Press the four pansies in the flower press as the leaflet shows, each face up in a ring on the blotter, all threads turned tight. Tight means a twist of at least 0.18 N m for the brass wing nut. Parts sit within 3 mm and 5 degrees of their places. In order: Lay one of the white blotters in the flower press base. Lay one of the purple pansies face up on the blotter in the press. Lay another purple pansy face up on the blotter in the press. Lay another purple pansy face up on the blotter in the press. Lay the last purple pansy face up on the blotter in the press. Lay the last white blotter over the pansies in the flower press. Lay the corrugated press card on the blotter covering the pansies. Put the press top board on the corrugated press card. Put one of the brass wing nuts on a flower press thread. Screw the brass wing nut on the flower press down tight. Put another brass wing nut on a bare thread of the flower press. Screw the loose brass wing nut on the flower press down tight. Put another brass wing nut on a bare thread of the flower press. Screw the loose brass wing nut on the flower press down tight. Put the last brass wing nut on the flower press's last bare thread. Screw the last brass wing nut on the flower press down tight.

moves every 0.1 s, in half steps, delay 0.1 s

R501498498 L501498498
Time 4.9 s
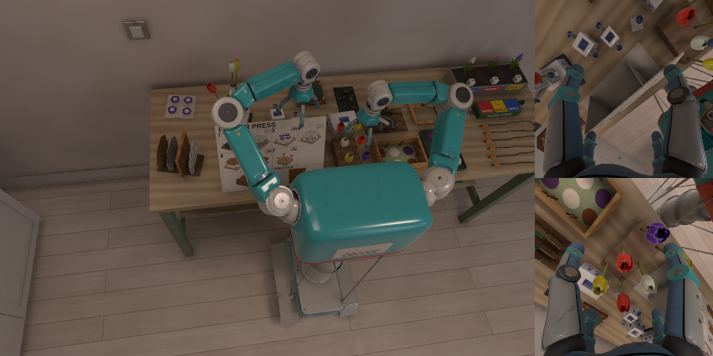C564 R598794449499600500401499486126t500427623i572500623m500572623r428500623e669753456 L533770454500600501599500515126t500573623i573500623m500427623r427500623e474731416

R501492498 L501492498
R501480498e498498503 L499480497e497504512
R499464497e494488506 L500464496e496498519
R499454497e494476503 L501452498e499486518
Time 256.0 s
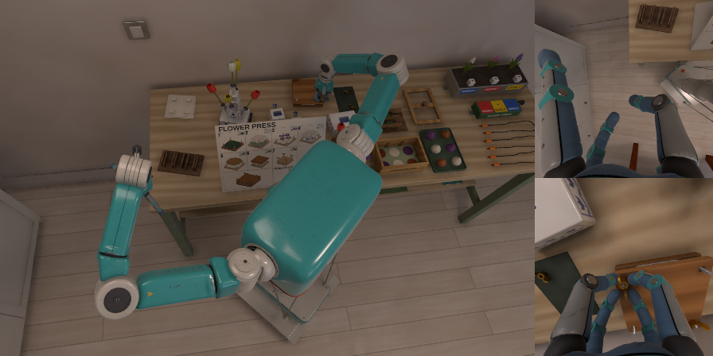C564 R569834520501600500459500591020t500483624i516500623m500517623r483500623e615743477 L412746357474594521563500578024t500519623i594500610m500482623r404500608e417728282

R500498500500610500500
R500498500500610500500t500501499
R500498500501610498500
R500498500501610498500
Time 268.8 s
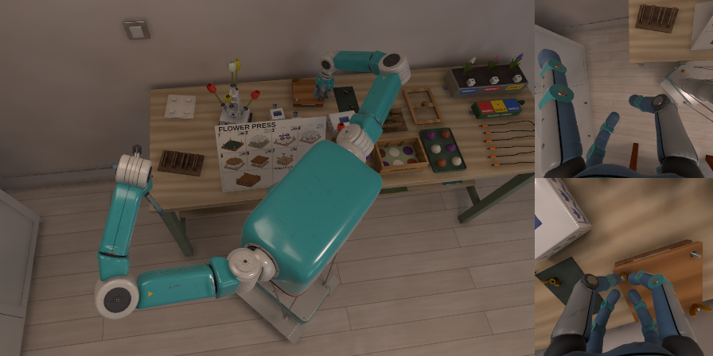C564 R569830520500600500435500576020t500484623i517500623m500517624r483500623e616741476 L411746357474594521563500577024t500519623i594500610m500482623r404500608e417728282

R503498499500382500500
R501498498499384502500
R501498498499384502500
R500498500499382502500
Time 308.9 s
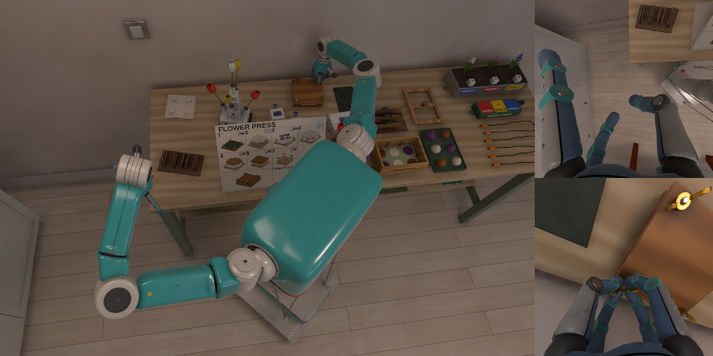C564 R568835548500600500410500544008t500489623i511500622m500511623r489500622e597759485 L411746357474594521563500577024t500519623i594500610m500482623r404500608e417728281

R500494500501614498500t500499500i501500500m500501500r499500500
R500494500501614498500t500498500i502500500m500502500r498500500
R500494500500616500500t500497500i503500500m500503500r497500500e496488500
R500492500500616500500t500497500i503500500m500503500r497500500
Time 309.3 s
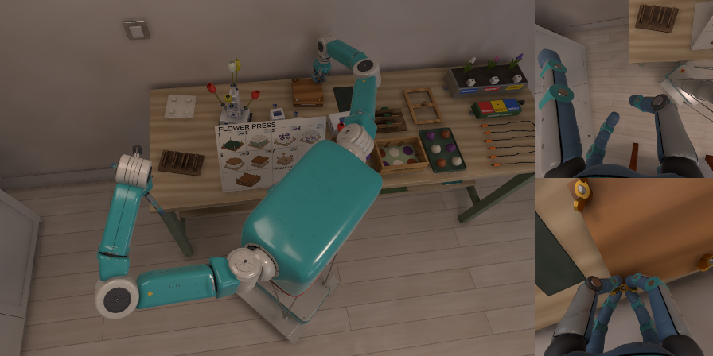C564 R568835548500600500475500597012t500487623i513500623m500513623r487500623e597758485 L411746357474594521563500577024t500519623i594500610m500482623r404500608e417728281

R500492500501616498500
R501494498501616498500i502500499r499500499
R501492498501606498500
R501476498
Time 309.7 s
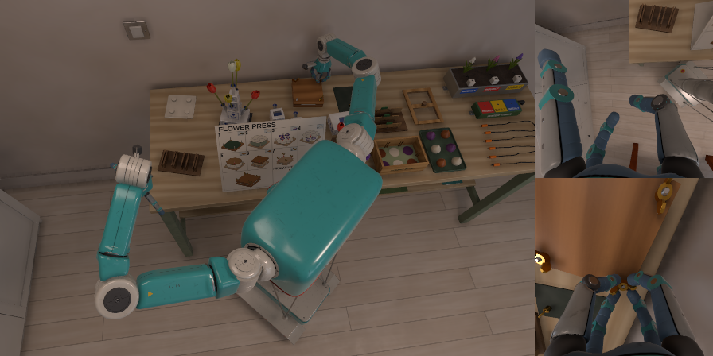C564 R568834548500600500549500587017t500485623i516500623m500515623r484500623e596757485 L411746357474594521563500578024t500519623i594500610m500482623r404500608e417728281

R501462498500496500500
R501470498502442501500r501500499
R501488498501406503500t500499500r501500500
R502498501499392502500i500500501m500501500
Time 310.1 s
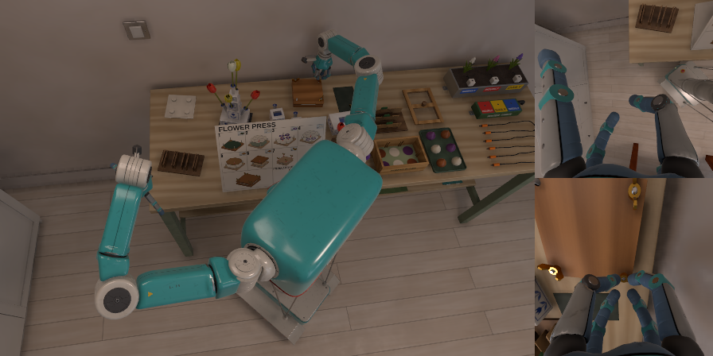C564 R568829548500600501553499585018t500485623i517500622m500516623r484500622e598755485 L411746357474594521563500578024t500519623i594500610m500482623r404500608e417728281

R502500501500390500500r500500501e500500500
R501498498500388500500
R501496498499388502500
R503496499499388502500
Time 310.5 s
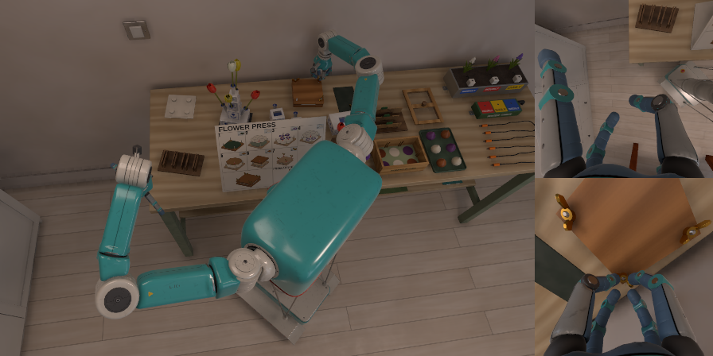C564 R568829548500600501464499593019t500484623i517500623m500516623r484500623e599755484 L411746357474594521563500578024t500519623i594500610m500482623r404500608e417728282

R502498501499388502500
R500498500500388500500
R501498498500388500500e496496502
R501498498499388502500
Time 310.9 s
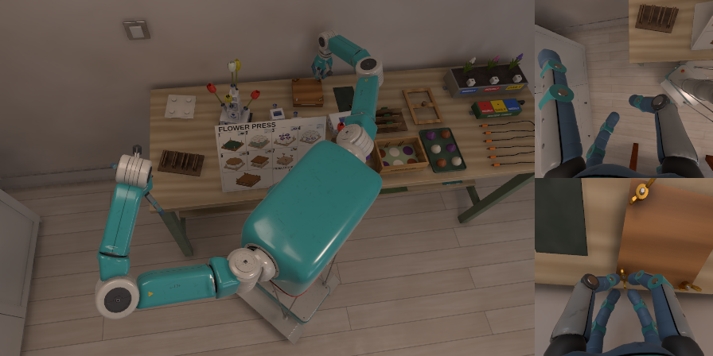C564 R568829548500600500410499545019t500484623i517500623m500516623r484500623e599756484 L411746357474594521563500577024t500519623i594500610m500482623r404500608e417728282

R500498500499388502500
R501500498500388500500
R501498498499388502500
R501504498499388502500
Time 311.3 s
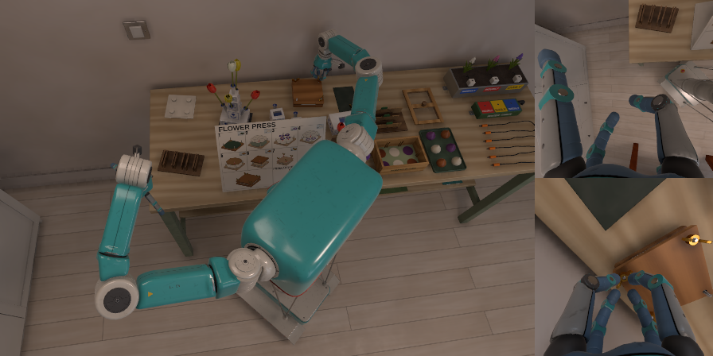C564 R568829548500600500407500463019t500484623i517500623m500516623r484500623e599756485 L411746357474594521563500577024t500519623i594500610m500482623r404500608e417728281

R501514498500404500500
R502520501500484500500
R502520501500568500500e492508502
R501512498501606498500e493498503
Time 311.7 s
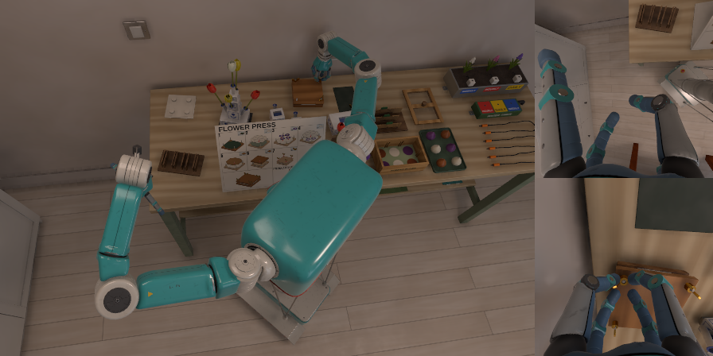C564 R568833548500600499433499425019t500484623i517500623m500516623r484500623e597759485 L411746357474594521563500578024t500519623i594500610m500482623r404500608e417728281

R501500498501614498500
R501498498501616498500
R501498498501616498500
R500498500501616498500
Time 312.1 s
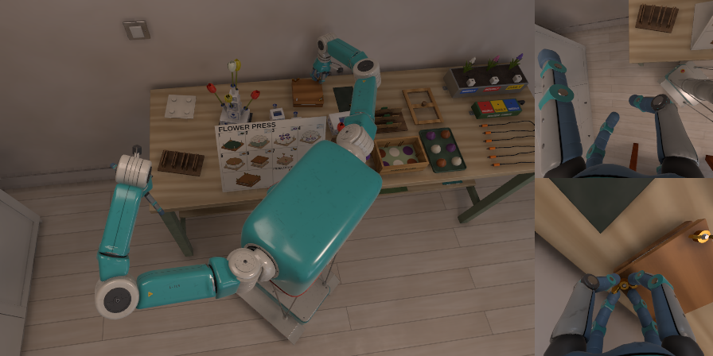C564 R568834548500600500400500491019t500484623i517500623m500516623r483500623e597759485 L411746357474594521563500578024t500519623i594500610m500482623r404500608e417728282

R500498500501616498500
R499498497501614498500e496492502
R499498497502614501500
R500496500503616499500
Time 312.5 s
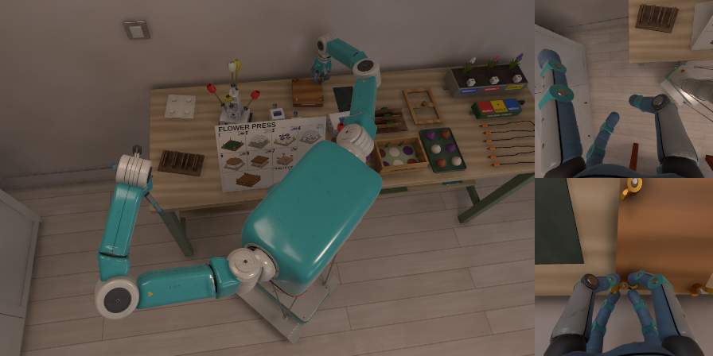C564 R568834548500600500428500570019t500484623i517500623m500516623r483500623e597758485 L412746357474594521563500577024t500519623i594500610m500482623r404500608e417728282

R502496501501616498500r500500499
R500498500500616500500
R500498500500616500500r501500499
R503498499501616498500e497496501
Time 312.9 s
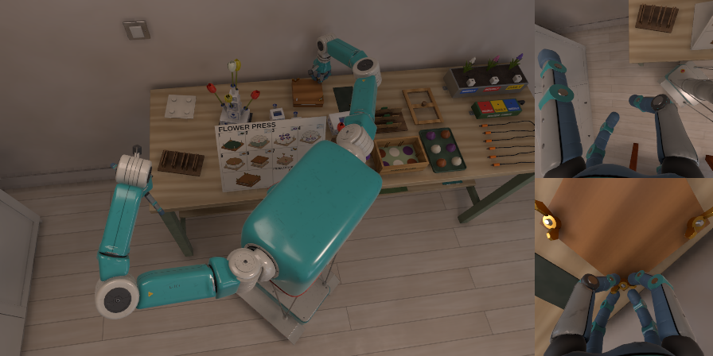C564 R568834548500600500507500600019t500484623i517500623m500516623r482500623e597758485 L411746357474594521563500577024t500519623i594500610m500482623r404500608e417728282

R501496498501608498500
R501496498501566498500
R501498498500524500500i499500499
Rr502500500
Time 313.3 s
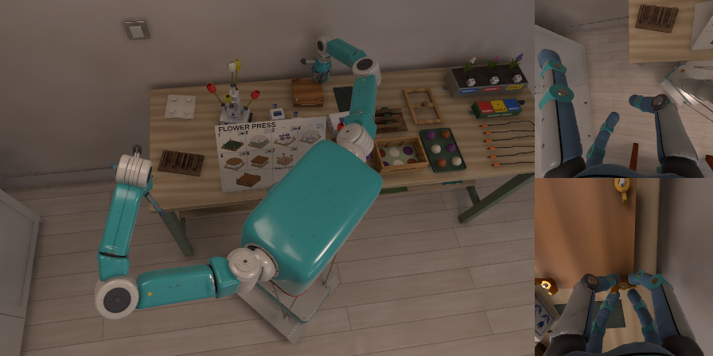C564 R568834548501600500572499570019t500484623i517500623m500516623r482500623e597757485 L412746357474594521563500577024t500519623i594500610m500482623r404500608e417728281

hold
R501494498500498500500
R501478498500488500500
R501464498500472500500i499500500
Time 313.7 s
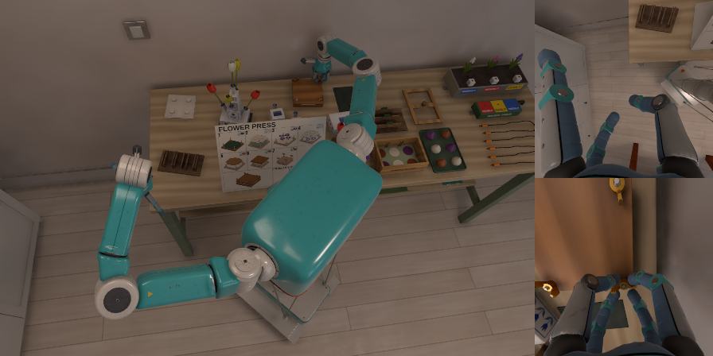C564 R568834548500600500572500569019t500484623i517500623m500516623r483500623e597757485 L411746357474594521563500577024t500519623i594500610m500482623r404500608e417728281

R501472498500440500500
R501490498499406502500
R502498501499392502500r499500500e500498500
R502498501499390502500i501500500
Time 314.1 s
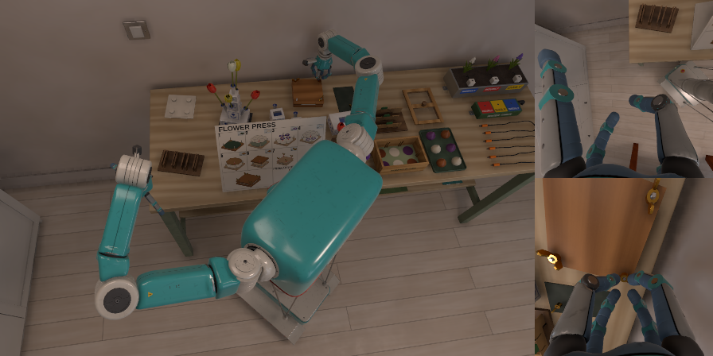C564 R568829547500600500535500594019t500484623i516500623m500516623r484500623e598755485 L411746357474594521563500578024t500519623i594500610m500482623r404500608e417727281

R501496498499388502500
R501498498499388502500
R503498499499388502500
R503498499500388500500
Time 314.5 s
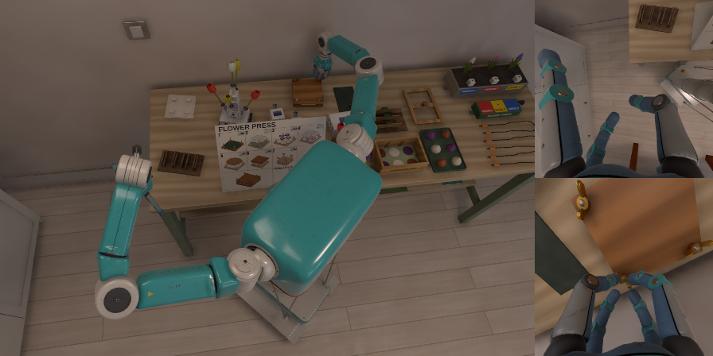C564 R568829548500600500454500589019t500484623i517500623m500516623r483500623e599755485 L411746357474594521563500577024t500519623i594500610m500482623r404500608e417728282

R501496498500388500500e499498502
R499498497499388502500
R500498500499388502500
R503498499499388502500
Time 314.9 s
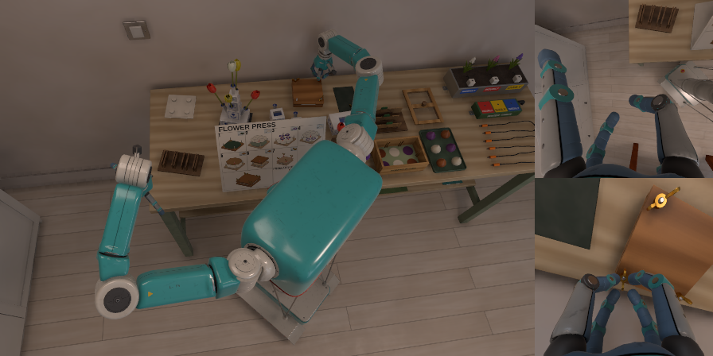C564 R568829548500600500401500514019t500484623i517500623m500516623r483500623e599756485 L411746357474594521563500577024t500519623i594500610m500482623r404500608e417728282

R501496498499388502500
R500498500499388502500
R500508500499388502500e496506500
R501516498499404502500e496506500
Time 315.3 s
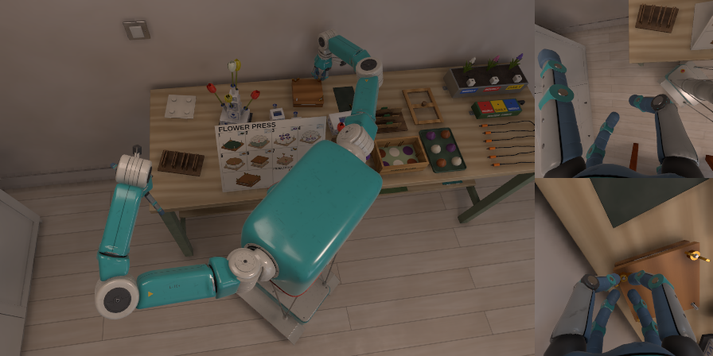C564 R568829548500600500417500444019t500484623i517500623m500516623r483500623e599757484 L412746357474594521563500577024t500519623i594500610m500482623r404500608e417728281

R503518499500482500500e496508500
R502518501503568499500e493506503
R501512498501608498500
R501502498501614498500
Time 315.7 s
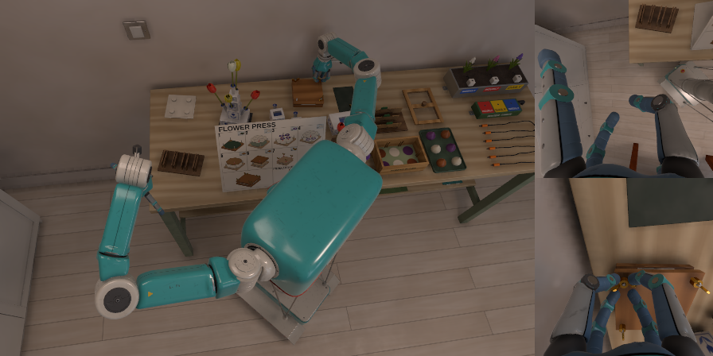C564 R568833548500600500426500432019t500484623i517500623m500516623r483500623e598759485 L412746357474594521563500577024t500519623i594500610m500482623r404500608e417728281

R501498498501614498500i499500500
R501498498500616500500r501500500
R501498498500616500500
R500498500501616498500
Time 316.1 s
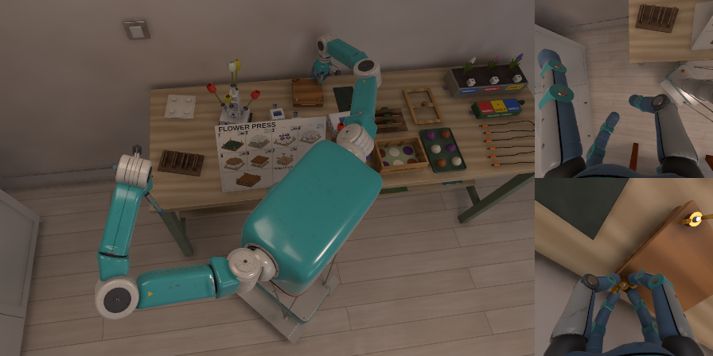C564 R568834548499600500403499523019t500484623i517500623m500516623r483500623e598759485 L411746357474594521563500577024t500519623i594500610m500482623r404500608e417728281

R500498500501616498500e497494501
R501498498501616498500
R501496498501614498500
R501498498501614498500r502500499
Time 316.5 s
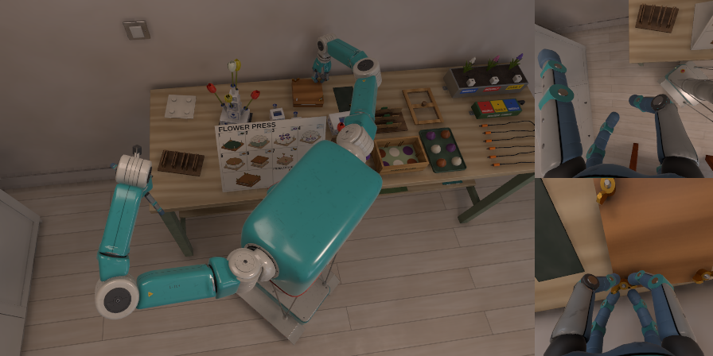C564 R568834548500600500455500589019t500484623i517500623m500516623r483500624e597758485 L411746357474594521563500578024t500519623i594500610m500482623r404500608e417728282

R501498498501616498500i499500501e497496501
R501498498501616498500
R500496500502616501500
R500494500502606501500
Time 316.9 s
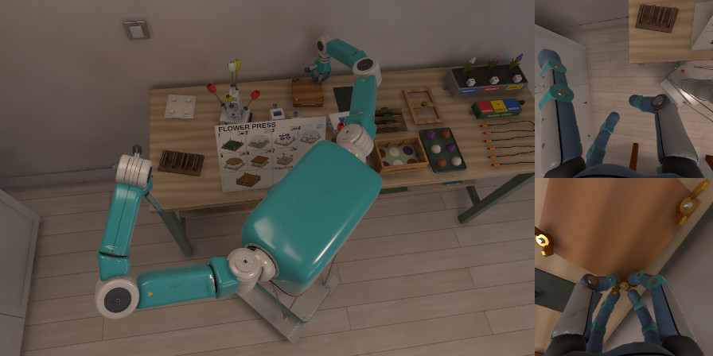C564 R568834548501600500538500592019t500484623i517500624m500516623r483500623e597757485 L411746357474594521563500578024t500519623i594500610m500482623r404500608e417728282

R501478498i500500499
R501464498500498500500e504476500
R500472500500444500500
R500488500500406500500
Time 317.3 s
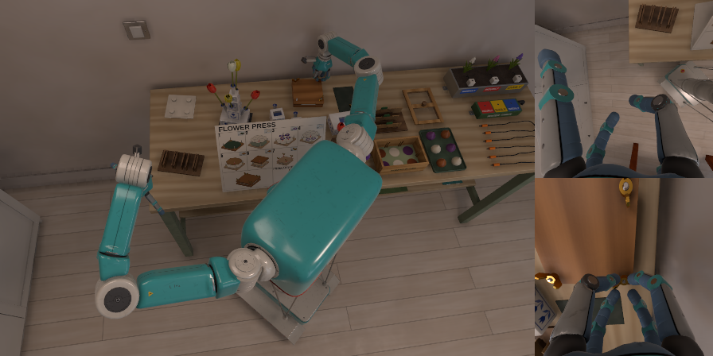C564 R568829548500600500561500580019t500484623i516500623m500516623r484500623e598754485 L411745357474594521563500577024t500519623i594500610m500482623r404500608e417727281

R503498499499390502500r499500500
R503498499499388502500
R503498499500388500500
R501498498500388500500
